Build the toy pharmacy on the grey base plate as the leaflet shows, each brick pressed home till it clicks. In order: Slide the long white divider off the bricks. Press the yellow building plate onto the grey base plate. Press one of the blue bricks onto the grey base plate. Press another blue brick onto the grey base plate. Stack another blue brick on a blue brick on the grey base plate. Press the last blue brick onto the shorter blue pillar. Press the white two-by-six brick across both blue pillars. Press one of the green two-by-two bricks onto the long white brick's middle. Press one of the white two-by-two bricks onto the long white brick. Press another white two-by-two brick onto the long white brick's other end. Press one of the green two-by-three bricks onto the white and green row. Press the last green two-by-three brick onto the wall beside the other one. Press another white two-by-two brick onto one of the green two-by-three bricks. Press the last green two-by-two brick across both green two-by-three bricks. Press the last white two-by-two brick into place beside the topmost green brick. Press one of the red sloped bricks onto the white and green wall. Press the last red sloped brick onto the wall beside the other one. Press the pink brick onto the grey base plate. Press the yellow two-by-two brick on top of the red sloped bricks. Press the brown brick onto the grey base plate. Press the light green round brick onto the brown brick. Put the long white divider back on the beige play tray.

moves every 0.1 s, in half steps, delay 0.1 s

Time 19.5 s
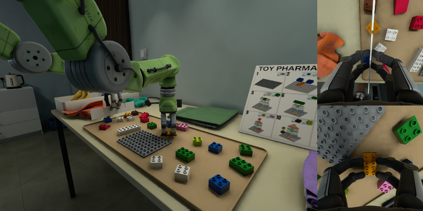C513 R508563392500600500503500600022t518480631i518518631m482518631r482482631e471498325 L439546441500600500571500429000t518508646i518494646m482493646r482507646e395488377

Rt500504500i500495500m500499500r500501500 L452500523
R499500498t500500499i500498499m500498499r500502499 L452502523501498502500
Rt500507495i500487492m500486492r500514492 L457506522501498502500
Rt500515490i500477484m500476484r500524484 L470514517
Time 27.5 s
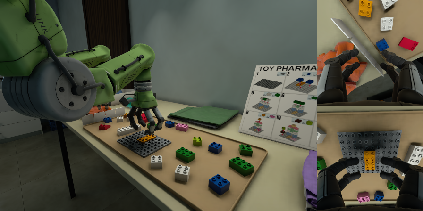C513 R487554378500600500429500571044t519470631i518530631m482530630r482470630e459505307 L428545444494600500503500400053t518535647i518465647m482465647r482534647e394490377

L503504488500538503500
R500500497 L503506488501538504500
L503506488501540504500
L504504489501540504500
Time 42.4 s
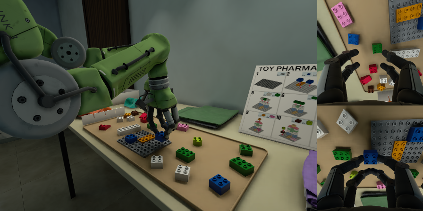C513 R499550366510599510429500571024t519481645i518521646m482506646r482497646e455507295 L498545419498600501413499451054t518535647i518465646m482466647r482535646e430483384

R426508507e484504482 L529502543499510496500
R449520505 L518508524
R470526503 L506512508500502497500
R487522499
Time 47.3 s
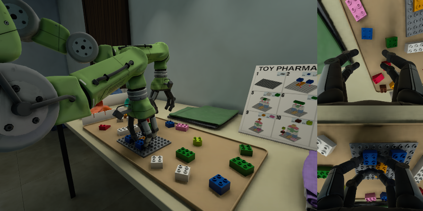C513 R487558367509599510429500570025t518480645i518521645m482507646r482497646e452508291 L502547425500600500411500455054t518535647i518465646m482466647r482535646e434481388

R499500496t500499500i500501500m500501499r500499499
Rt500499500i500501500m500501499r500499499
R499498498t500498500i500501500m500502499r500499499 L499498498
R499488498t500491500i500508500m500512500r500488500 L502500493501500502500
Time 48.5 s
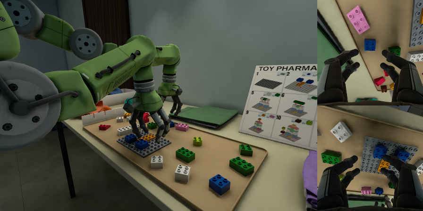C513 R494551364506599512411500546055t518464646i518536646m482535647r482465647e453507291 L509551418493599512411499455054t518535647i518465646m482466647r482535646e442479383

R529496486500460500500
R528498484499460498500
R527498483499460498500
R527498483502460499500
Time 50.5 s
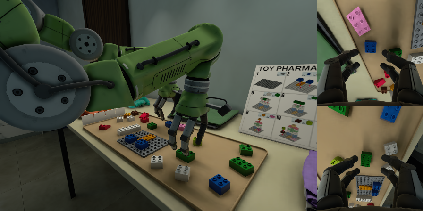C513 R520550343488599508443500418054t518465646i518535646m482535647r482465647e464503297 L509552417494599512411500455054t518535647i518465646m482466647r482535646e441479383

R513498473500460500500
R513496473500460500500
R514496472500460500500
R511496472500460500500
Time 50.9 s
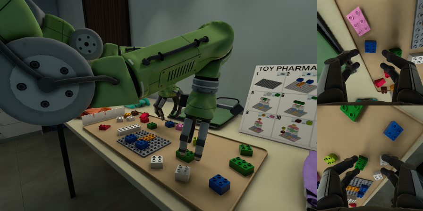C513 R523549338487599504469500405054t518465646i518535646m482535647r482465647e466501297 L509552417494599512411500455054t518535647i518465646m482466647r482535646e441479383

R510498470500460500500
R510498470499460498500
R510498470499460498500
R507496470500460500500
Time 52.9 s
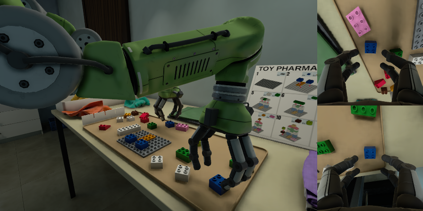C513 R529552317488599492555500416054t518465646i518535646m482535647r482465647e465496294 L509554417494599512411500455049t518532647i518467646m482468647r482533646e442479383

L497524500t500494500i500505500m500505500r500495500
L497516500t500494500i500505500m500505500r500495500
L497510500t500494500i500505500m500505500r500495500
Lt500494500i500505500m500505500r500495500
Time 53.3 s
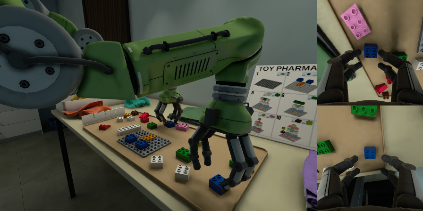C513 R529552317488599492554500416054t518465646i518535646m482535647r482465647e465496294 L509558417494599512410500456035t518524647i518473646m482474647r482527646e442479383

Lt500494500i500505500m500505500r500495500
Lt500494500i500505500m500505500r500495500
Lt500499499i500499500m500505500r500495500
L497500500i500499500m500505500r500495500
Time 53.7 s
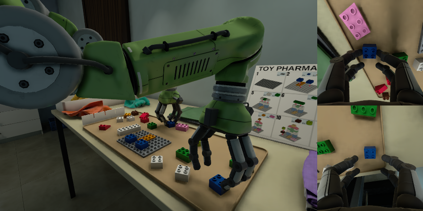C513 R529552317488599492554500416054t518465646i518535646m482535647r482465647e465496294 L509559417494599512410500456029t518520647i518475647m482479647r482521646e442479383

Lm500505500r500495500
Li500501500m500505500r500495500
Lm500505500r500495500
Lt500501500m500505500r500495500
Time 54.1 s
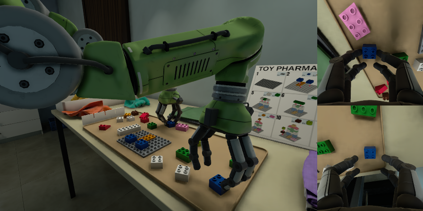C513 R529552317488599492554500416054t518465646i518535646m482535647r482465647e465496294 L509559417494599512410500456030t518521646i518475647m482485647r482515647e442479383

Lm500505500r500495500
Lm500505500r500495500
Lm500505500r500495500
Lm500505500r500495500
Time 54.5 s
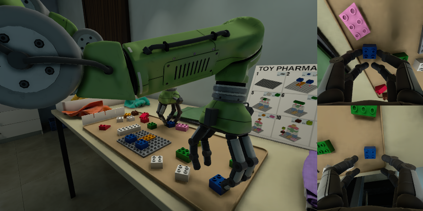C513 R529552317488599492554500416054t518465646i518535646m482535647r482465647e465496294 L509559417494599512410500456031t518522646i518475647m482491647r482509647e442479383

Lm500505500r500495500
Lt500493498i500512497m500510496r500491496
Lt500479492i500531487m500527483r500473483
Lt500468483i500545474m500540467r500460467
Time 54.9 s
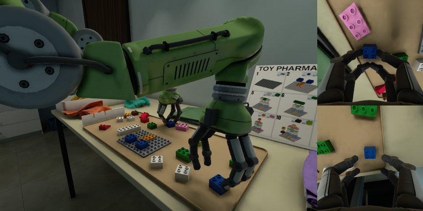C513 R529552317488599492554500416054t518465646i518535646m482535647r482465647e465496294 L509559417494599512410500456026t518520646i518478646m482495646r482505646e442479383

L497496500t500466481i500546471m500542464r500458465
L497486500t500466481i500546471
L494476495
L480464483500496500500t500467482
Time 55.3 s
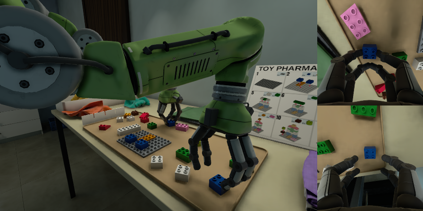C513 R529552317488599492554500416054t518465646i518535646m482535647r482465647e465496294 L509557417494599512410500456024t518519645i518478646m482496645r482505645e441480383

L463456467500492500500
L442462446500486500500
L426474430500482500500
L416482420500480503500
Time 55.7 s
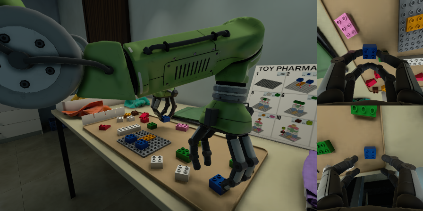C513 R529552317488599492554500416054t518465646i518535646m482535647r482465647e465496294 L499549407494599512415501448024t518519645i518478646m482496645r482505645e429486376

L415486418500480503500
R498498501 L415488418498480501500
L417488422498480501500
L424488427500482503500
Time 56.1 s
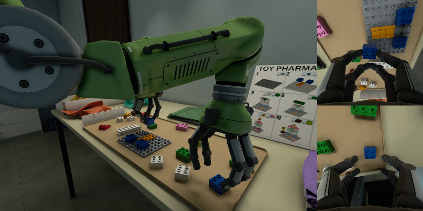C513 R529552317488599492554500416054t518465646i518535646m482535647r482465647e465496294 L482546390492599511422501437024t518519645i518478646m482496645r482505645e411490368

L431492434500484503500
L448506449498488501500
L464520464498490501500
L481524481
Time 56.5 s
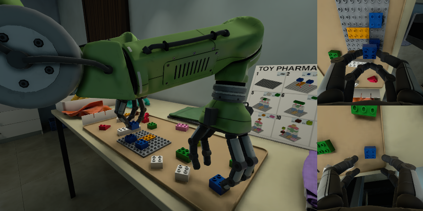C513 R529552317488599492554500416054t518465646i518535646m482535647r482465647e465496294 L471547379491599510428501430024t518519645i518478646m482496645r482505645e400491364

L491520494
L497512500
L497506500
L497502500
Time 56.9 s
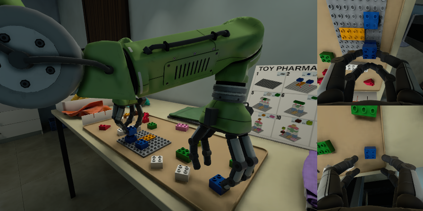C513 R529552317488599492554500416054t518465646i518535646m482535647r482465647e465496294 L470550379490599510429500429024t518519645i518478646m482496645r482505645e400492364

hold
hold
hold
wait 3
R496512498t500505500i500495500m500495500r500505500 L497504500
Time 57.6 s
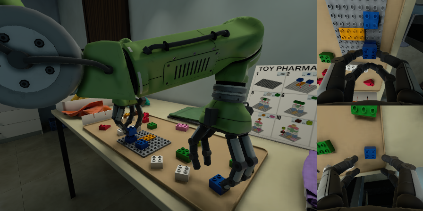C513 R529552317488599492554500416054t518465646i518535646m482535647r482465647e465496294 L470550379490599510429500430024t518519645i518478646m482496645r482505645e400492364

R496526498 L496506498
R497530500t500505500i500495500m500495500r500505500 L496508498
R499524498500502497500t500505500i500495500m500495500r500505500 L497506500
R497516500t500505500i500495500m500495500r500505500 L497504500
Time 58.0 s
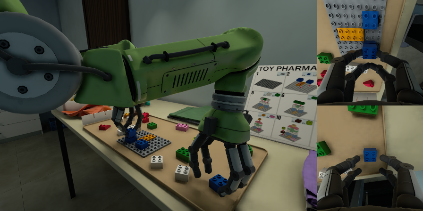C513 R529557317488599492554500416042t518471646i518529646m482529647r482471647e465497294 L470552378490599510429500430024t518519645i518478646m482496645r482505645e399492364

R497510500t500505500i500495500m500495500r500505500 L494502499
Rt500505500i500495500m500495500r500505500 L496500498
Rt500505500i500495500m500495500r500505500 L499500498
Rt500504500i500495500m500495500r500505500 L502500499
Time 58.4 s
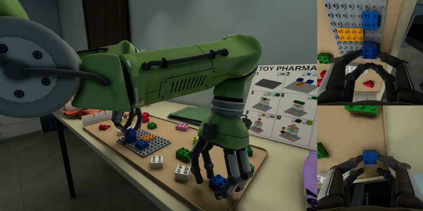C513 R529559317489599493554500416030t518477646i518524647m482523647r482477647e464498293 L470552378490599510429500429024t518519645i518478646m482496645r482505645e399492364

Rt501500500i500500501m500495500r500505500 L501500502
Ri500501500m500495500r500505500 L500500503
Rm500495500r500505500 L496500505
Ri500500499m500495500r500505500 L496500501
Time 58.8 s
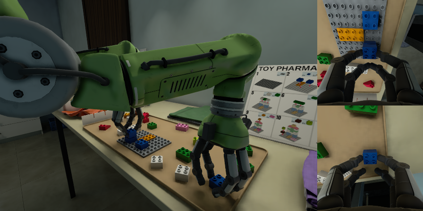C513 R529559317489599493554500416031t519477647i518524647m482517647r482483647e464498293 L470552379490599510429500430024t518519645i518478646m482496645r482505645e399492364

Rm500495500r500505500 L494502499
Rm500495500r500505500 L496506498
Rm500495500r500505500 L499510498
Rm500495500r500505500 L499514498
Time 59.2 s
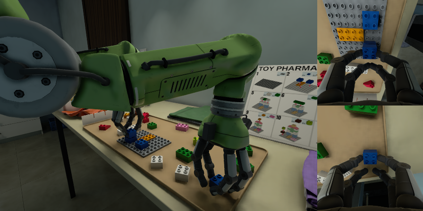C513 R529559317489599493554500416031t519477647i518524646m482511647r482489647e464498293 L470552378491599510429500430024t518518645i518478646m482496645r482505645e399492364

Rm500495500r500505500 L497516500
Rm500494500r500505500 L497514500
Rt499506498i500491498m500491496r500509496 L497516500
Rt499520492i500472489m500474484r500526484
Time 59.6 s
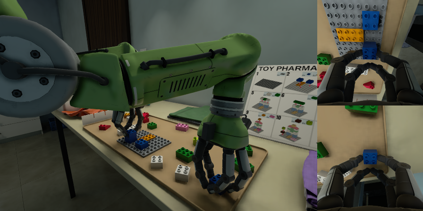C513 R529559317489599493554500416029t519478646i518523646m482506647r482493647e464498293 L470553379491599510429501430024t518518645i518478645m482496645r482505645e399493364

Rt500532484i500457476m500461469r500539469
Rt500534482i500454471m500458465r500542465
hold
hold
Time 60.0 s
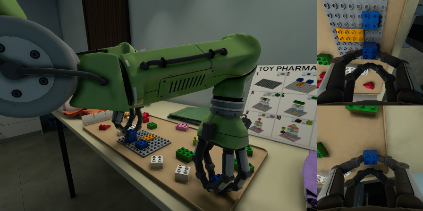C513 R529559317489599493554500416024t518481645i518521646m482504645r482495645e464498293 L470553379491599509429501430024t518518645i518478645m482496645r482505645e399493364

hold
R501500502
hold
R501500502
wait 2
R501490502 L497508500t500482493i500527490m500524486r500476486
R498478504500502500500 L497504500t500501500i500501500m500501500r500499500
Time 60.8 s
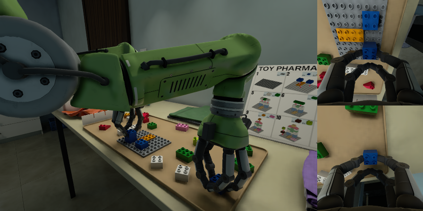C513 R529558317489599493554500416024t518481645i518521646m482504645r482495645e464498294 L470553379491599509429500430025t518519645i518478646m482496645r482505645e399493364

R491468514500508500500 L497502500i500499500m500499500r500501500
R479466525500518500500 L496500498t500501500i500499500r500501500
R468468538500528500500 Lt500501500i500499500m500499499r500501499
R460476547500534500500 L497498500t500502500i500499500m500498499r500502499
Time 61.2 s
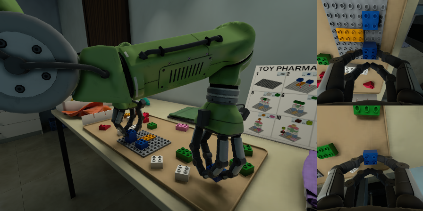C513 R525552322488599494543500410024t518481645i518521646m482504645r482495645e463497294 L470553378490599510429500430030t518521646i518475646m482493646r482508646e399493364

R458484554501538502500 L497490500t500509500i500492500m500488500r500512500
R458490554501538502500 L498480501500496500500t500515501i500484500m500476501r500524501
R456492552501538502500 L499472506499488498500t500514501m500476501r500524501
R454492552500538500500i499454471 L498470511499478498500t500507500i500493500m500483500
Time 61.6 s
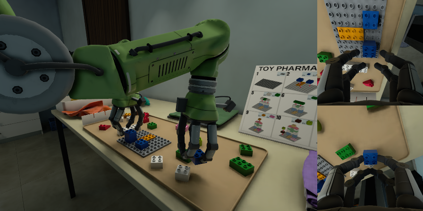C513 R517549333487599498518500402024t518481645i518521646m482504645r482495645e461498294 L470550379490599509432500427057t518535647i518462646m482473647r482527646e399491364

R452494550500540500500 L496478515499470498500t500501500i500500501m500492500
R452494550501540502500i499454471 L496486518499466498500t500498500i500503500
R451494548501538502500i499454471 L495492521498462497500i500504500
R451492548501538502500i499454471 L497494522498462497500
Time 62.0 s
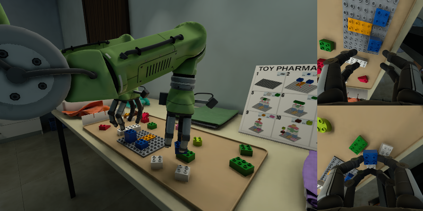C513 R507548344487599501490500401024t518481645i518521646m482504645r482495645e458500294 L469546383490599505451500413056t518535646i518463646m482466647r482534646e400489365

R451492548501540502500i499454471 L495496521499462496500
R450494547500540500500i498454471 L495498521499462496500
R449494545500538500500i498454471 L495500521499462496500
R449492545501538502500i498454471 L495500521500462497500
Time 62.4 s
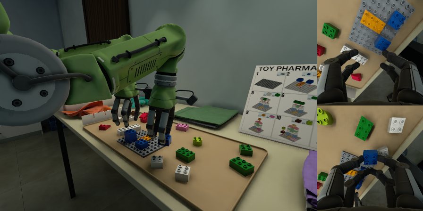C513 R497547354487599504463499407024t518481645i518521646m482504645r482495645e456501294 L469546387492600502477500403055t518535646i518464646m482466647r482535646e400488366

R449492545503540500500i498454471e498506501 L495500521500462497500e498504504
R449494542502538499500i498454471e493508500 L495500521499462496500
R451496538500536500500t501532483i498454471 L494500519499462496500
R456496535501532502500i498454471 L496500518502462496500
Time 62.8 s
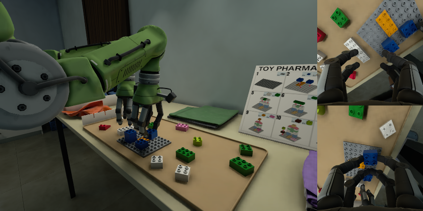C513 R487546363490599508439500421024t518481645i518521646m482504645r482495645e455503294 L468546392494600499504499400055t518535646i518464646m482466647r482535646e399488367

R466508525501524502500i498454471 L497504520502462496500
R476520518501516502500i498454471 L497504520502462496500
R487522509501510502500i498454471 L495504521502462496500
R494518502t499532483i498454471 L496506518502462496500
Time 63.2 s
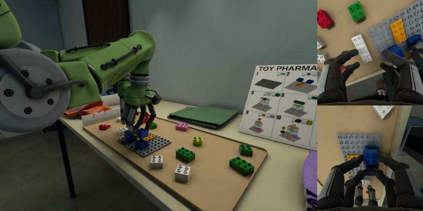C513 R481549368490599510429500429024t519481645i518521646m482504645r482495645e454504295 L468547396497600499532500405055t518535646i518465646m482466647r482535646e398488367

R499512498i498454471 L496510518500462497500
Ri498454471 L496512518500466497500
Ri498454471 L496514515503472498500
R500500500i498454471 L496516511503478498500
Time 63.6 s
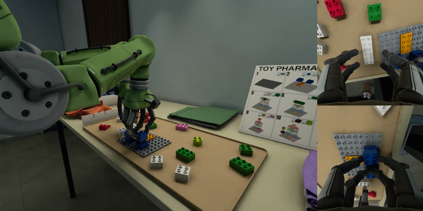C513 R481550368490599510429500430024t518481645i518521646m482504645r482495645e454505294 L467550400499600499554500416055t518535646i518465646m482466647r482535646e398488368

Ri498454471 L498514507502484499500
R499500498i498454471 L498512504502490499500
Ri498454471
Ri498454471
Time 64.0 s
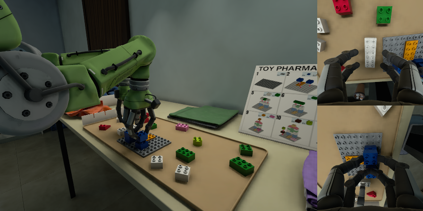C513 R481551368490599510429500430024t518481645i518521646m482504645r482495645e454505294 L467552401500600500561500421055t518535646i518465646m482466647r482535646e397489368

Ri498454471
Ri498454471
Ri498454471
Ri498454471
Ri498454471
Ri498454471
Ri498454470
Ri498454470
Ri498454470
R498498497i498454471
Ri498454471
Ri497454471
